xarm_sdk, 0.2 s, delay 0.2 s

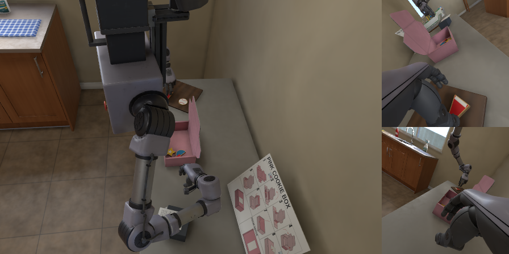R 171 -190 176, -20 21 -96, 3 98 21, 36, tips 15 21 124, 23 73 125, 5 73 125, -11 40 66, -27 38 59. L 264 491 87, 0 0 -100, -11 99 0, 69, tips 15 -4 124, 24 -89 125, 5 -89 125, -11 -40 66, -27 -38 59. Base. Camera -68 -754 1252, 25 60 -76, 95 -30 8
right.set_servo_cartesian([170.6, -190.4, 175.9, 167.9, -11.9, -179.4])
right.set_gripper_position(323)
right.move_thumb(14.6, 21.3, 124.4)
right.move_index(22.8, 72.7, 125.1)
right.move_middle(5.0, 72.9, 124.9)
right.move_ring(-11.3, 40.1, 65.9)
right.move_little(-27.1, 37.8, 59.3)
left.set_servo_cartesian([263.6, 490.9, 87.3, 180.0, -0.1, -173.6])
left.set_gripper_position(615)
left.move_thumb(14.9, -4.4, 124.4)
left.move_index(24.3, -88.9, 125.4)
left.move_middle(5.0, -88.8, 125.1)
left.move_ring(-11.3, -40.2, 66.2)
left.move_little(-27.1, -37.7, 59.4)
base.move(0.0, 0.0, 0.0)

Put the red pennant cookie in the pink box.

right.set_servo_cartesian([170.8, -190.7, 176.0, 167.9, -11.9, -179.4])
right.set_gripper_position(327)
right.move_thumb(14.7, 20.9, 124.4)
right.move_index(22.7, 72.1, 125.5)
right.move_middle(5.0, 72.5, 125.4)
right.move_ring(-11.4, 40.1, 65.9)
right.move_little(-27.4, 37.8, 59.4)
left.set_servo_cartesian([263.4, 490.9, 59.9, 179.9, -0.2, -173.5])
left.move_thumb(15.0, -5.0, 124.3)
left.move_index(24.3, -88.4, 125.3)
left.move_middle(5.0, -89.0, 125.1)
left.move_ring(-11.3, -40.2, 66.7)
left.move_little(-27.1, -37.7, 59.9)
base.move(0.0, -0.1, 0.0)
